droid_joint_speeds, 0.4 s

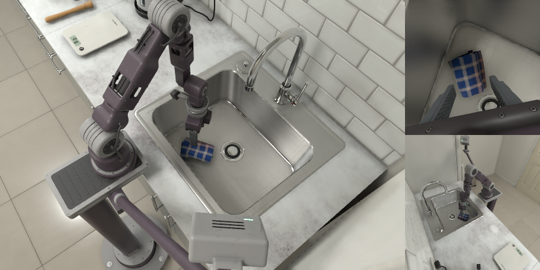R joints -7 42 0 137 -14 1 75, 401 -12 123, 0 0 -100, 81 59 0, 69. Camera 63 -467 1094, 31 39 -87, 80 -60 1

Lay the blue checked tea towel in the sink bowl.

[0.44, -0.78, 0.56, -0.02, 0.04, 0.85, 0.01, 0.37]
